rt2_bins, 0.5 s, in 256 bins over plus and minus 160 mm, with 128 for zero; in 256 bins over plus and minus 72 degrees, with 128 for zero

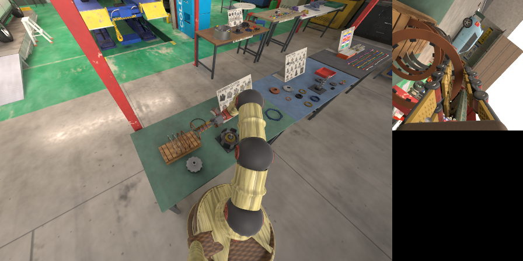R 557 3 196, -27 95 -14, -64 -7 77, 18. Base. Camera 52 170 929, 56 -16 -81, -27 -96 0

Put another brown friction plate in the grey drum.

0 110 62 121 95 82 150 255 128 128 128
